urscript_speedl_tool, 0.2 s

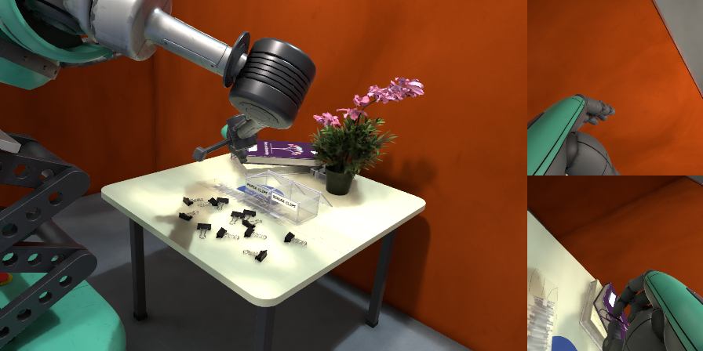R -33 384 1059, 26 79 55, -43 -41 80, 0, tips 18 35 105, 19 55 107, 6 44 65, -10 42 58, -22 41 52. L -420 158 1273, 94 -16 -29, -26 15 -95, 96, tips 15 12 123, 21 -106 124, 4 -106 125, -13 -107 122, -28 -104 102. Camera 903, 3 38 92, 100 -7 0

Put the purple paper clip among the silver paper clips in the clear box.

speedl(in_tool([-0.048, -0.122, -0.029, 0.44, 0.37, 0.34]), a=5) # right
rq_move(255) # right
set_thumb([0.000, 0.000, 0.000]) # right
set_index([0.000, 0.000, 0.000]) # right
set_middle([0.000, 0.000, 0.000]) # right
set_ring([0.000, 0.000, 0.000]) # right
set_little([0.000, 0.000, 0.000]) # right
speedl(in_tool([0.000, 0.000, 0.000, 0.00, 0.00, 0.00]), a=5) # left
rq_move(0) # left
set_thumb([0.000, 0.000, 0.000]) # left
set_index([0.000, 0.000, 0.000]) # left
set_middle([0.000, 0.000, 0.000]) # left
set_ring([0.000, 0.000, 0.000]) # left
set_little([0.000, 0.000, 0.000]) # left
